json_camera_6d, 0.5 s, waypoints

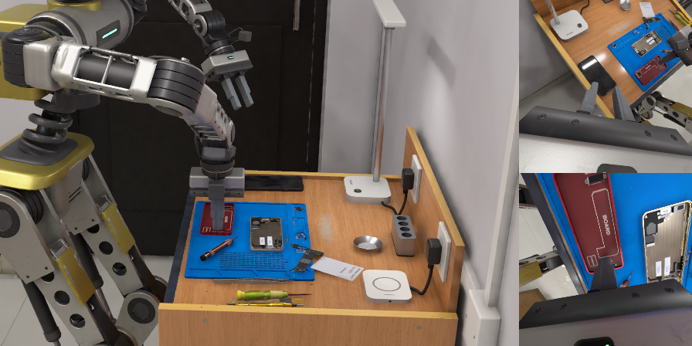R -89 106 1830, -2 90 43, 100 2 -1, 0. L -41 -167 2053, 38 92 -12, -75 23 -62, 28. Base. Camera 825, 3 -92 -38
{"right": {"position": [-0.089, 0.106, 1.830], "rotation": [0.015, -0.432, 0.902, 1.000, 0.020, -0.007], "gripper": 0.000}, "left": {"position": [-0.041, -0.167, 2.053], "rotation": [0.540, -0.329, -0.775, -0.749, 0.233, -0.621], "gripper": 0.028}, "base": [0.000, 0.000, 0.000]}

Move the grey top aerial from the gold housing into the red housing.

{"right": {"position": [-0.088, 0.109, 1.826], "rotation": [0.018, -0.490, 0.872, 1.000, 0.027, -0.005], "gripper": 0.000}, "left": {"position": [-0.041, -0.167, 2.053], "rotation": [0.541, -0.328, -0.775, -0.748, 0.233, -0.621], "gripper": 0.028}, "base": [0.000, 0.000, 0.000]}
